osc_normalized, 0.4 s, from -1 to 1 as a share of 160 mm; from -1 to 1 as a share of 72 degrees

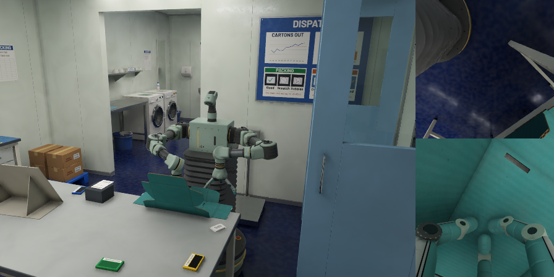R 578 -14 816, 2 0 -100, -100 -5 -2, 15, tips 0 -19 145, 12 6 143, -12 6 143. L 355 167 832, 0 1 -100, 30 95 1, 142, tips 0 109 127, 95 -55 129, -97 -55 128. Base. Camera 1994 648 1619, -91 -31 -26, -33 94 1

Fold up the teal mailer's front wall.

[-0.001, 0.001, 0.002, 0.000, 0.000, 0.000, 0.46, 0.000, -0.011, 0.011, 0.033, 0.025, 0.010, -0.036, 0.025, 0.010, 0.146, 0.009, 0.052, 0.000, 0.000, 0.000, -1.00, 0.000, 0.000, 0.000, 0.000, 0.000, 0.000, 0.000, 0.000, 0.000, 0.000, 0.000, 0.000]
